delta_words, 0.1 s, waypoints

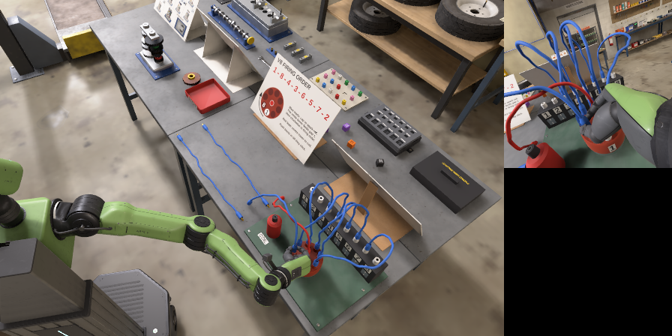R 145 1133 484, -3 61 79, 100 0 3, 3, tips 16 34 123, 16 59 125, 7 46 62, -11 43 56. Base. Camera 2113, 0 81 58, 100 0 0

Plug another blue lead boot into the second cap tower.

R up 3 tipaway 0 close 3t499516494i503483493m500500499r500501499
